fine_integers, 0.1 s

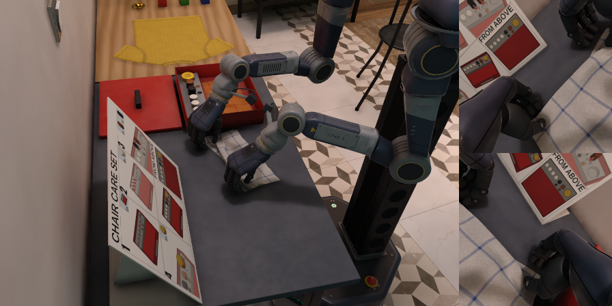R 485 -69 795, -1 0 -100, 86 51 0, 23, tips 15 22 124, 21 60 125, 4 60 125, -13 58 122, -27 62 109. L 421 94 796, 0 0 -100, -100 -1 0, 14, tips 15 -31 124, 21 -60 125, 4 -60 126, -12 -61 121, -27 -61 109. Base. Camera 631 851 1633, -16 -71 -69, -98 20 3
48480,-6934,79540,-15513,-27258,31,2302,1535,2185,12422,2117,5959,12550,433,6015,12520,-1254,5777,12213,-2742,6209,10914,42082,9390,79588,22323,-22101,-93,1433,1503,-3052,12425,2107,-6002,12544,434,-5969,12551,-1249,-6098,12146,-2739,-6100,10941,0,0,0

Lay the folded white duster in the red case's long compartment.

48542,-6943,79402,-15529,-27265,-4,1761,1530,2300,12423,2117,5459,12550,433,5515,12520,-1254,5177,12113,-2742,5709,10914,41866,9389,79537,22321,-22112,-83,675,1503,-3452,12425,2107,-5502,12544,434,-5469,12551,-1249,-5598,12146,-2739,-5600,10941,9,-1,1
